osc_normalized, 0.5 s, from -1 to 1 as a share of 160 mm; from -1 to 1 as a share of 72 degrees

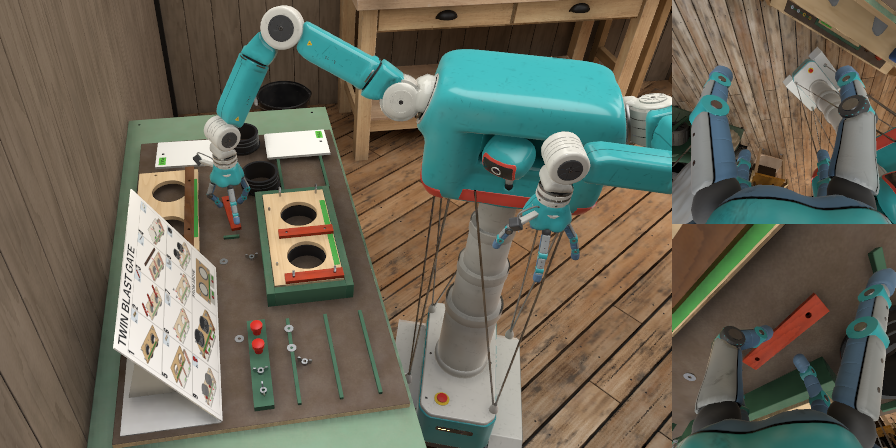R 131 -695 52, 0 0 -100, -49 87 0, 37, tips 0 -25 123, 94 0 110, 0 25 123, -92 0 112. L 418 27 295, 0 0 -100, 0 -100 0, 126, tips 0 73 123, 73 0 123, 0 -73 123, -73 0 123. Base. Camera 1358 -202 1135, -74 -12 -67, -19 98 2

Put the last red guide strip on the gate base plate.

[0.002, -0.001, -0.127, 0.000, 0.000, 0.000, 0.42, 0.000, 0.000, 0.000, 0.000, 0.000, 0.000, 0.000, 0.000, 0.000, 0.000, 0.000, 0.000, 0.000, 0.000, 0.000, 0.000, 0.000, 0.000, -1.00, 0.000, 0.000, 0.000, 0.000, 0.000, 0.000, 0.000, 0.000, 0.000, 0.000, 0.000, 0.000, 0.000, 0.000, 0.000]
